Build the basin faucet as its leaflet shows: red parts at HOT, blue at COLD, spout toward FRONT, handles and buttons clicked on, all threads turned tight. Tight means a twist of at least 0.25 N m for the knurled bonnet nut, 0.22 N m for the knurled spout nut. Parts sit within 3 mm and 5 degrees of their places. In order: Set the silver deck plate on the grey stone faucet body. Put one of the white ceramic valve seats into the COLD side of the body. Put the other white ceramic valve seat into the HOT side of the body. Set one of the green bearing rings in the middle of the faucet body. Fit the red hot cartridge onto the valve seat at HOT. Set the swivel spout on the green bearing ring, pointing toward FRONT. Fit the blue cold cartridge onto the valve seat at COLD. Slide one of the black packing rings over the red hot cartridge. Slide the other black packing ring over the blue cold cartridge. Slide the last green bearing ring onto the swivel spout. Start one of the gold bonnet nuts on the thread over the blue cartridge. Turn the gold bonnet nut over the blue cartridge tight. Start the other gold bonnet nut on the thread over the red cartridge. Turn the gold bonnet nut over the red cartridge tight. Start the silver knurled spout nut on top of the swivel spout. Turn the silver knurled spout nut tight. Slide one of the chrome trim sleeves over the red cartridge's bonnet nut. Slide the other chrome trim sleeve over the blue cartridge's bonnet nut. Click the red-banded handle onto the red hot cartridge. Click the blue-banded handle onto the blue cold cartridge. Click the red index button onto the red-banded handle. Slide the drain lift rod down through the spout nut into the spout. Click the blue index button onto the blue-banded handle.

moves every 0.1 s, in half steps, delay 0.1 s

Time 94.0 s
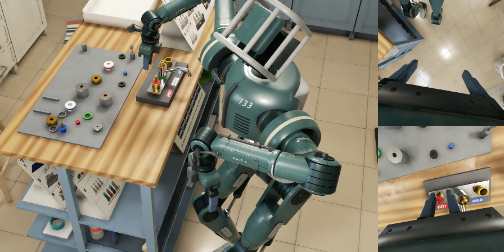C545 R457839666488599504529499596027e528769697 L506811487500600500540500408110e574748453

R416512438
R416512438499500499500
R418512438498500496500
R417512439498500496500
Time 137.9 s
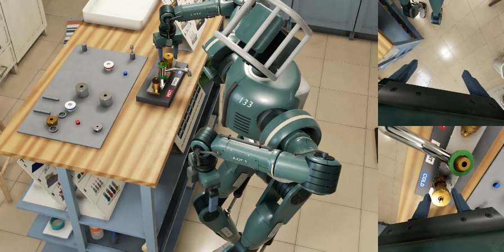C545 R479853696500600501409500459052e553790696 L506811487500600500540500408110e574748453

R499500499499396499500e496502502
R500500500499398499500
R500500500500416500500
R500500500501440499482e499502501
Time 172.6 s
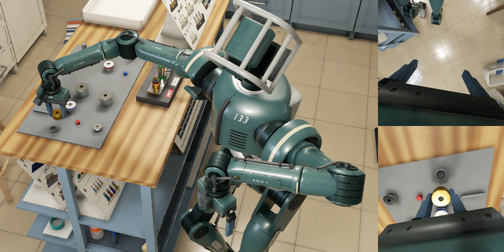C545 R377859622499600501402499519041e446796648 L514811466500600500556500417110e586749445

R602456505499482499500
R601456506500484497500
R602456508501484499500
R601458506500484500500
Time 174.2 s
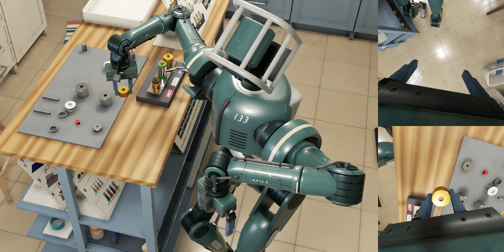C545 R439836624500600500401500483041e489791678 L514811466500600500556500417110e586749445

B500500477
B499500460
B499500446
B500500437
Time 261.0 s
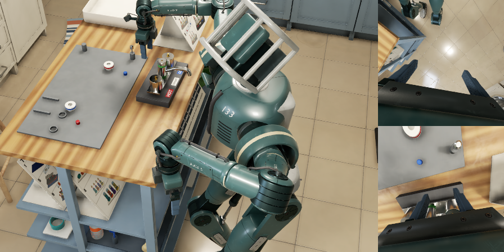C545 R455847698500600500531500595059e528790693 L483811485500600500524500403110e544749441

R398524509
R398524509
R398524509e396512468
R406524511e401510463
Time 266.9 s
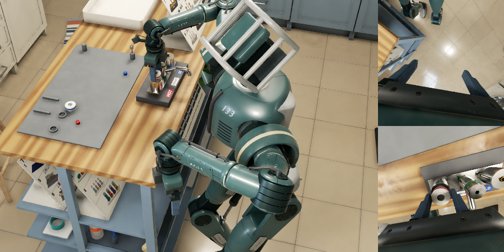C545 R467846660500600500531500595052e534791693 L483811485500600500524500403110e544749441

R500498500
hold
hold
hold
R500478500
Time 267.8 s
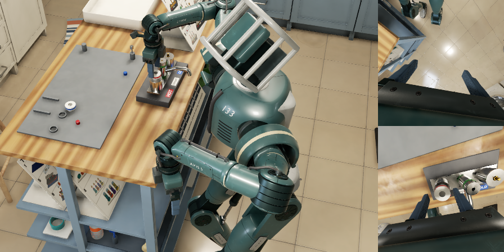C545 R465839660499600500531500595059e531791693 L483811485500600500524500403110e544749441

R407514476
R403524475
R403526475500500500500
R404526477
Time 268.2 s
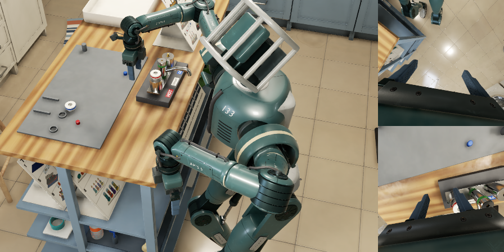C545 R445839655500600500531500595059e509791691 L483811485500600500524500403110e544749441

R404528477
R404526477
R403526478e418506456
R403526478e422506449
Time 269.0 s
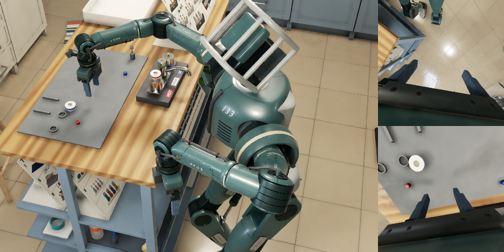C545 R404851645501600500531499595059e473795671 L483811485500600500524500403110e544749441

R413526479
R434526485
R457524493
R479516499
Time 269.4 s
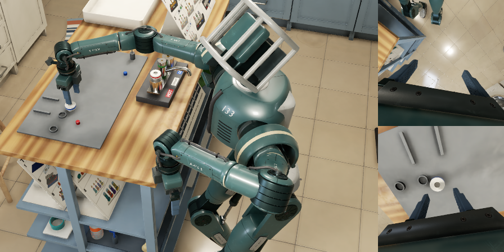C545 R386856641501600499531500595059e459797653 L483811485500600500524500403110e544749441

hold
hold
R499500501
hold
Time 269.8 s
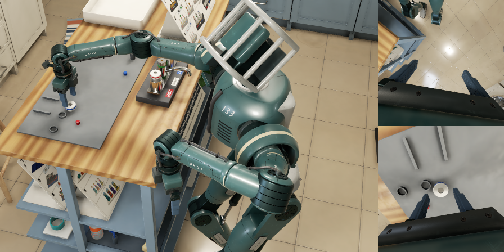C545 R383858641500600500531500595059e457798649 L483811485500600500524500403110e544749441

hold
R500518500
R501536499501500501500
R501542499
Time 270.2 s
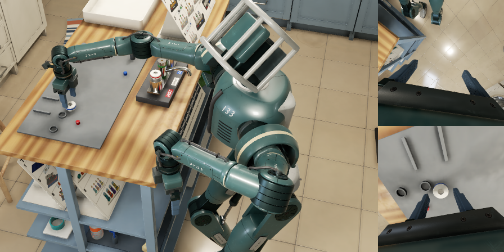C545 R383861641500600500531500595059e457799649 L483811485500600500524500403110e544749441

R500534500500500500475
R500522500
hold
R499502499
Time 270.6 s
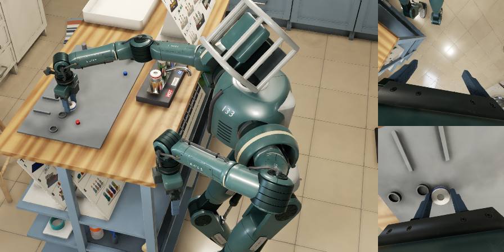C545 R383867641500600500531500595042e457802648 L483811485500600500524500403110e544749441

hold
hold
R506480503
R517458511500500500490
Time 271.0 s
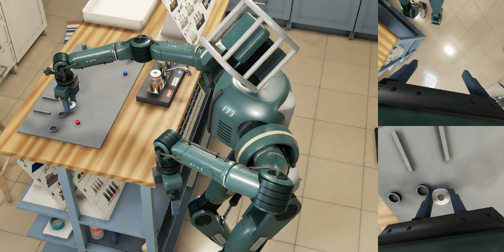C545 R383866640500600500531500595041e457802647 L483811485500600500524500403110e544749441

R545452531
R574460547500500500500
R588468555
R594472555
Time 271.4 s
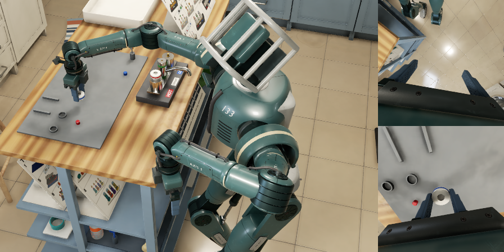C545 R395857648499600501531499595041e465798662 L483811485500600500524500403110e544749441

R594474555
R594474555
R595474556
R597474557
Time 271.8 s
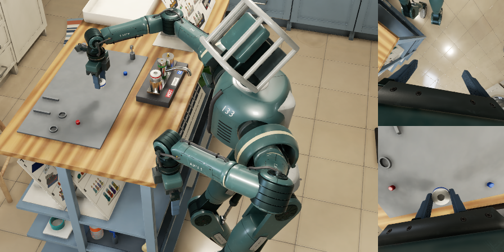C545 R415852659499600501531500595041e484795680 L483811485500600500524500403110e544749441

R594474557
R594474557
R595474556
R595474556e598490523
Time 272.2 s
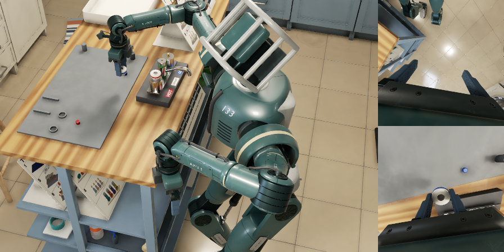C545 R436846671499600501531500595041e505792690 L483811485500600500524500403110e544749441

R594472557e600494513
R593474556e598496506
R594474555e599496499
R594474555e597496492
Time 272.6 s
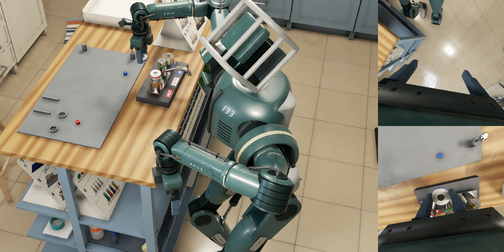C545 R456840683499600500531500595041e527790693 L483811485500600500524500403110e544749441

R593476556e594498487
R588484552e586498481
R565504539e562500484
R540520524
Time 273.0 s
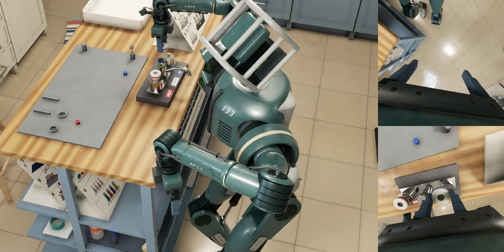C545 R475836694500600500531500595041e547789691 L483812485500600500524500403110e544749441

R517516511
hold
R500500500
hold
R500502500
R500512500
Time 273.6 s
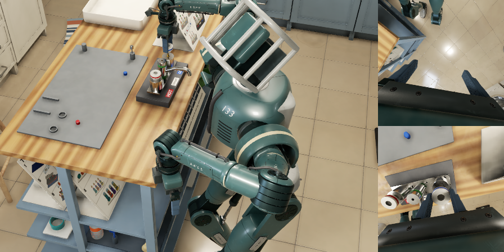C545 R479839696500600500531500595041e553790689 L483811485500600500524500403110e544749441

R500522500501500499500
R500526500
R500526500
R500522500
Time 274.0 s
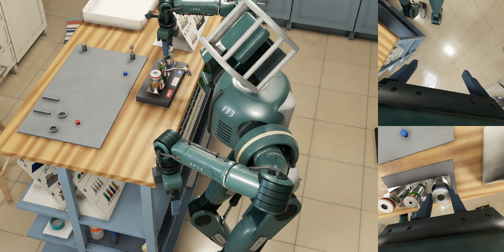C545 R479843696501600501531499595041e553789689 L483811485500600500524500403110e544749441

R500516500
R500518500
R500522500
hold
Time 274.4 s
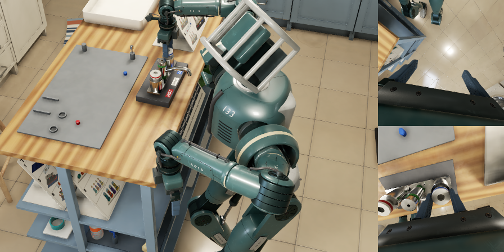C545 R479845696500600501531499595041e553789689 L483811485500600500524500403110e544749441

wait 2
R500516500
R500510500
R500506500
R500504500
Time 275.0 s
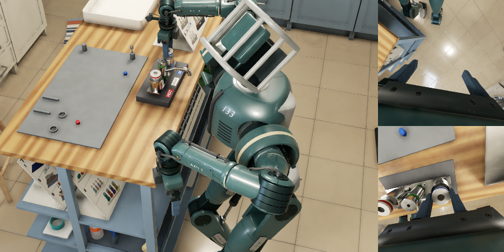C545 R479845696500600500531500595041e553789689 L483812485500600500524500403110e544749441

hold
R500504500500500500515
Re500504500
hold
hold
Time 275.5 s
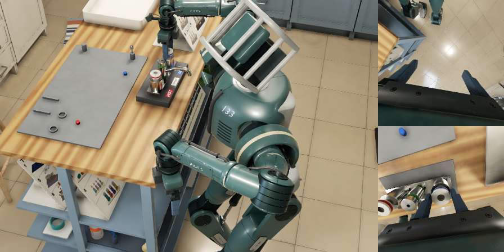C545 R479846696500600500531500595051e553790689 L483811485500600500524500403110e544749441

hold
hold
hold
R500478500
R494456495500500500476
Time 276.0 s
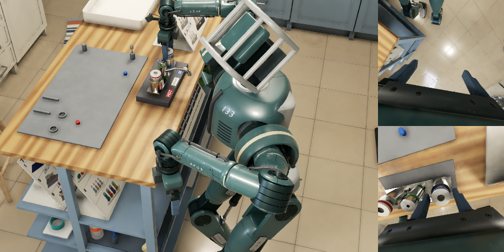C545 R479846696500600500531500595056e553790689 L483811485500600500524500403110e544749441

R474452475e469500510
R447464454e444502516
R428490439e426498518
R423514433e414500516
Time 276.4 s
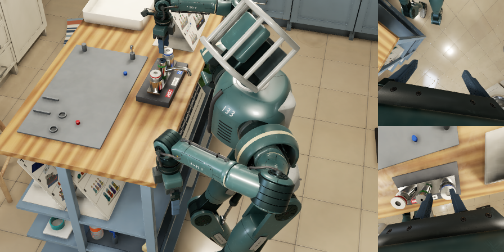C545 R473837691500600501531499595038e547789691 L483811485500600500524500403110e544749441

R421522432e410504512
R422524431e407506506
R421524429
R422524431
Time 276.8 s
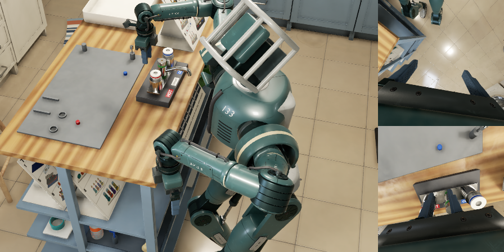C545 R456840676500600501531499595032e528790693 L483811485500600500524500403110e544749441

R422524431
R420522431
R421522432
R422524431
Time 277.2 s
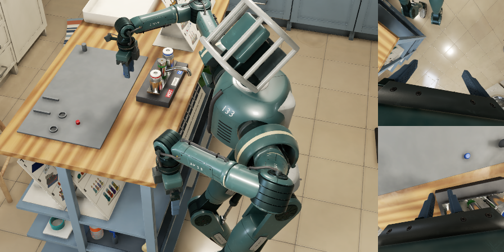C545 R439845661500600501531499595032e507792691 L483811485500600500524500403110e544749441

R422524431
R422522431
R422522431e413508447
R422522431
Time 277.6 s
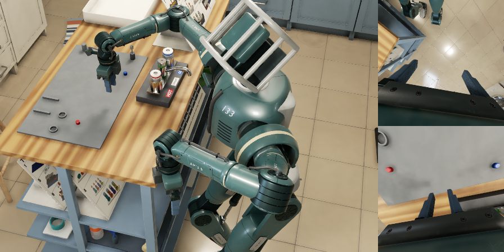C545 R422851647500600501531499595032e487795682 L483811485500600500524500403110e544749441

R421522432499500501500
R424524432
R424524432
R428522436
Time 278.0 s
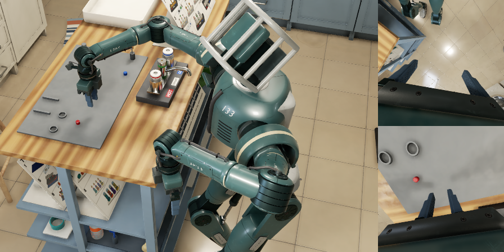C545 R405856632501600500531500595032e470797668 L483811485500600500524500403110e544749441

R446524452
R465524470
R483516486
hold
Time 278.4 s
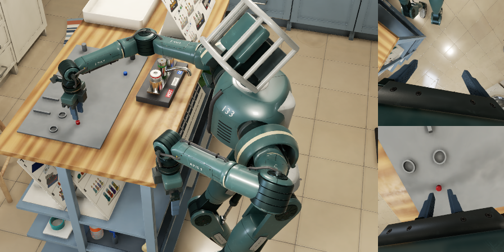C545 R393861621500600500531500595032e459800654 L483811485500600500524500403110e544749441

R500500503500500500500
hold
hold
R500514500
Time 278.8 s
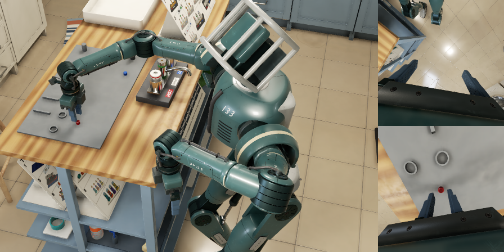C545 R392861621500600500530500595032e459800653 L483811485500600500524500403110e544749441

R500528500501500501500
R500532500
R500526500500500500468
R500516500
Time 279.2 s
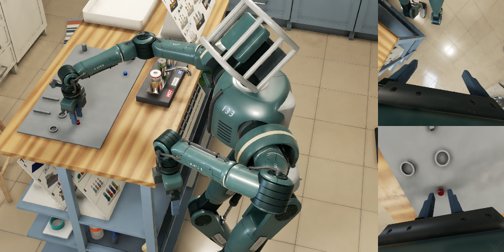C545 R392866621500600501530499595032e459802652 L483811485500600500524500403110e544749441

R500508500
hold
hold
hold
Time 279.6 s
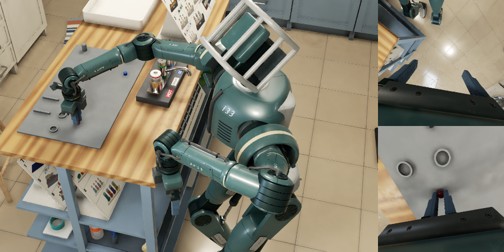C545 R392868621500600500530500595015e459803652 L483811485500600500524500403110e544749441

hold
R503478500
R512454505
R535438519
R562440536
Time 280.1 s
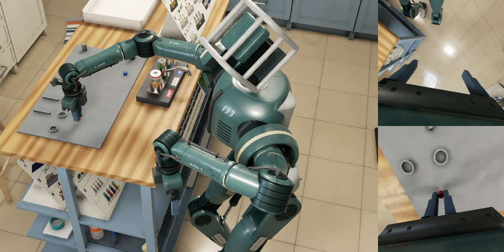C545 R394862622500600501531499595015e460801654 L483811485500600500524500403110e544749441

R582450547
R592462550
R595468550
R595470550
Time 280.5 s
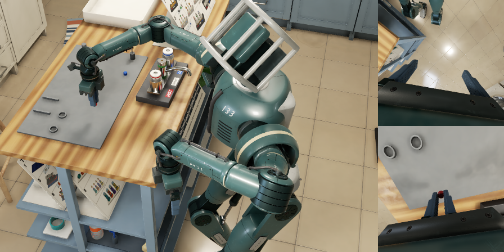C545 R412852631499600501531500595015e472797670 L483811485500600500524500403110e544749441

R597470552
R597470552
R597470552
R595470550
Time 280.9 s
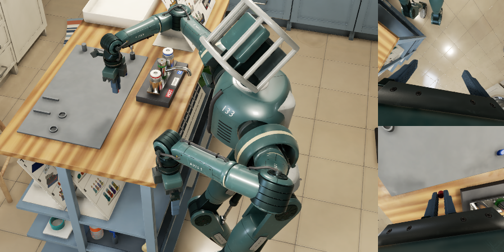C545 R433845642499600500531500595015e490794684 L483811485500600500524500403110e544749441

R597470552
R597470552e607490529
R595472550e611496521
R589474548e609500512
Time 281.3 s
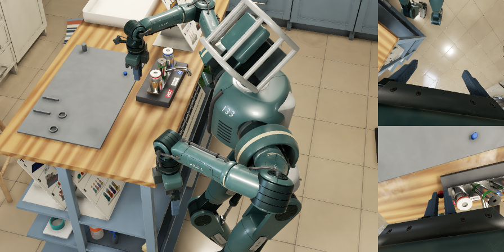C545 R454839652499600500531500595015e513791692 L483812485500600500524500403110e544749441

R571486538e586502504
R551498528
R525502515
R509502505
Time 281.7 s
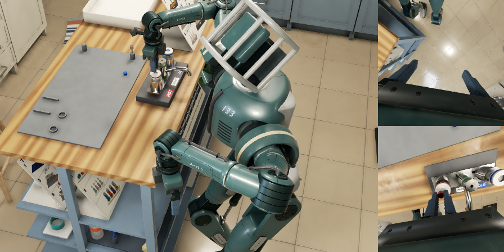C545 R467837660500600500531500595015e532791693 L483811485500600500524500403110e544749441

hold
R500500500
R499502501
R497512503
R496522504501500501500
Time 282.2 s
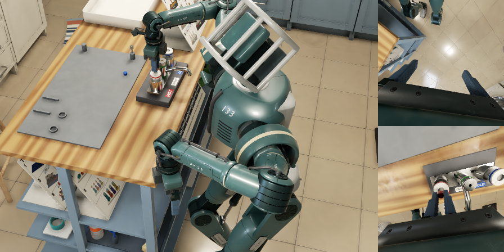C545 R468837660500600500531500595015e533791693 L483811485500600500524500403110e544749441

R497522503
R500518500
R500514500
R500514500
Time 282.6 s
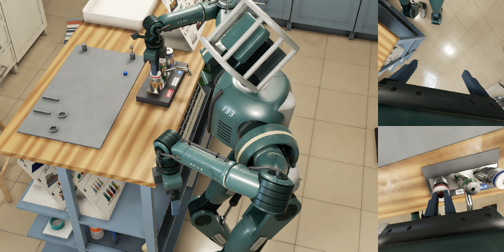C545 R467841660500600501531499595015e534790693 L483811485500600500524500403110e544749441

hold
R499512501
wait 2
R499510501
R499508501
R499506501
R499504501
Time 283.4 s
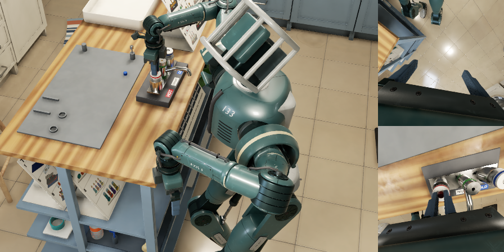C545 R467841660500600501531499595015e534790693 L483811485500600500524500403110e544749441

hold
R499504501500500500516
hold
hold
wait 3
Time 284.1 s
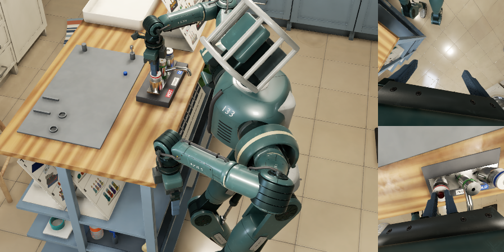C545 R467842660500600501530500595023e534790693 L483811485500600500524500403110e544749441

hold
hold
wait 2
R496482507
R490466523500500500503
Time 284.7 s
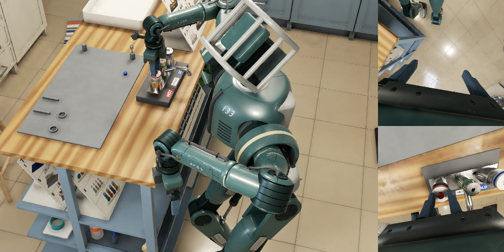C545 R467841661500600501530499595031e534790693 L483811485500600500524500403110e544749441

R475476553
R462496582e493504502
R455510595e483502501
R453514598e479502502
